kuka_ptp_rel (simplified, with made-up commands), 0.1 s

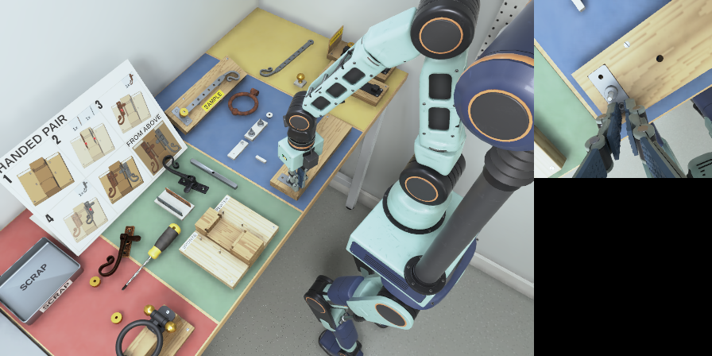R joints -5 9 15 140 -4 31 36, 308 98 43, -1 0 -100, -22 -97 0, 8. Torso joints 362. Base. Camera -68 633 1045, 37 -41 -83, -74 -67 -1

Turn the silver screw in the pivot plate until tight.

PTP_REL {A1 -1.77, A2 0.04, A3 -1.37, A4 -0.11, A5 -0.48, A6 -0.01, A7 9.29}
GRIP(0.0)
